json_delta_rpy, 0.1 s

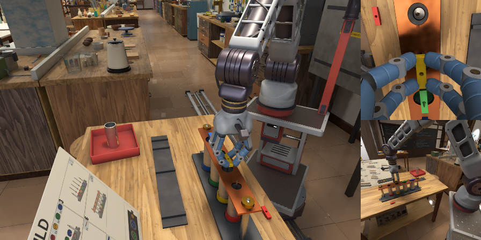R 848 26 167, 0 0 -100, 68 -74 0, 7, tips 19 -12 146, 18 11 146, -18 13 146, -18 -10 146. Base. Camera 1343 219 572, -71 -51 -48, -57 82 -2

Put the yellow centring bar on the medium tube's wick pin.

{"arm": {"position": {"x": 0.1, "y": 0.0, "z": -2.2}, "grip": 0.00}}
